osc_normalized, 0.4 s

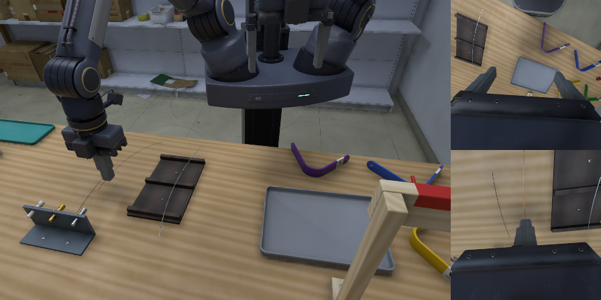R 451 -462 61, 4 -1 -100, 32 95 0, 0. L 438 -81 285, 0 0 -100, 0 100 0, 110. Base. Camera 932 -221 483, -78 4 -62, 8 100 -4

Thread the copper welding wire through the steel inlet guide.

[0.046, -0.025, -0.001, 0.000, 0.000, 0.000, 1.00, 0.000, 0.000, 0.000, 0.000, 0.000, 0.000, -1.00, 0.000, 0.000, 0.000]
